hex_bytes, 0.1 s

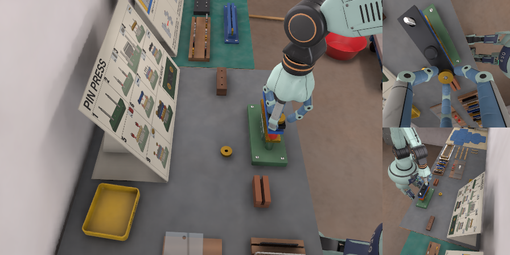R 204 544 472, -1 100 0, 47 0 -88, 37, tips 0 -27 146, 23 13 147, -23 13 147. Base. Camera 689, 0 78 63, 100 0 0

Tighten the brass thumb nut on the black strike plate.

8008008008017FC7B7CF5800800800800800800800800800800800800
